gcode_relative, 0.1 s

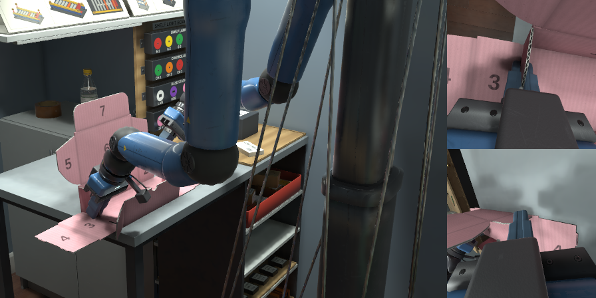R 547 -206 67, 24 67 -71, 0 -73 -69, 0. L 488 98 20, 52 -1 -86, -2 -100 0, 6. Base. Camera -444 995 627, 51 -79 -33, -84 -54 2

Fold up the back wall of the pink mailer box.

T1 G91 G1 X2.7 Y12.5 Z-6.7 A0.6 B-0.1 C0.1 S0.1
T2 G91 G1 X0.0 Y0.0 Z0.0 A0.0 B0.0 C0.0 S5.6
